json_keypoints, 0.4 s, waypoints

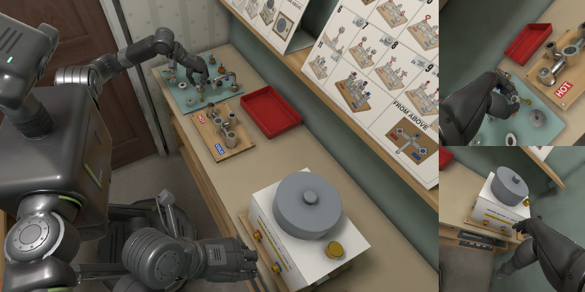R 361 -293 237, 0 0 -100, 100 0 0, 96, tips 15 -12 123, 21 106 124, 4 106 125, -13 107 122, -28 104 102. L 385 418 112, 0 0 -100, -100 -2 0, 13, tips 16 -32 124, 24 -60 126, 6 -58 125, -10 -43 56, -22 -42 51. Base. Camera 347 -406 834, 8 56 -82, 99 -17 -2
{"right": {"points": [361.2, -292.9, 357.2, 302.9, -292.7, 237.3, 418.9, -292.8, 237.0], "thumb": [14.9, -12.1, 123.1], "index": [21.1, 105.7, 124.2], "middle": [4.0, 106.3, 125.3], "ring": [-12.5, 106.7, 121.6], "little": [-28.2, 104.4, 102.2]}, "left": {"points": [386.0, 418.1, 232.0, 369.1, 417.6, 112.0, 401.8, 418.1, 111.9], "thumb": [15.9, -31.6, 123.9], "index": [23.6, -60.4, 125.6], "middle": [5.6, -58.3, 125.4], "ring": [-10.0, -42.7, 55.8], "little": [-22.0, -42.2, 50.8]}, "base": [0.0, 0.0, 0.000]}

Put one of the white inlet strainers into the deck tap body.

{"right": {"points": [361.7, -293.4, 356.9, 303.3, -293.0, 237.1, 419.3, -293.1, 236.7], "thumb": [14.9, -12.0, 123.1]}, "left": {"points": [417.2, 335.5, 235.6, 406.9, 334.5, 115.6, 427.3, 334.8, 115.6], "thumb": [16.1, -41.5, 121.4], "index": [22.6, -54.8, 124.0], "middle": [6.0, -54.3, 123.8], "ring": [-10.5, -42.2, 56.3], "little": [-21.6, -42.2, 50.8]}}
